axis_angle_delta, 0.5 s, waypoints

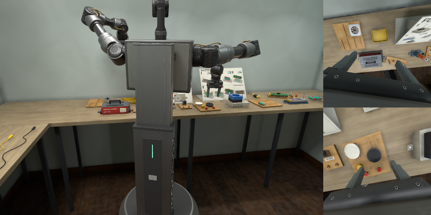R 491 -334 907, 13 5 -99, 34 -94 0, 75. L 456 378 1139, 0 0 -100, 0 -100 0, 110. Base. Camera -1105 -223 1356, 93 17 -34, 19 -98 0

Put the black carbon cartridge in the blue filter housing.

right position: 1.7 1.6 -7.3; rotation: 0.64 -0.77 0.02 1.7
left position: 0.0 0.0 0.0
base: 0.0 0.0 0.0
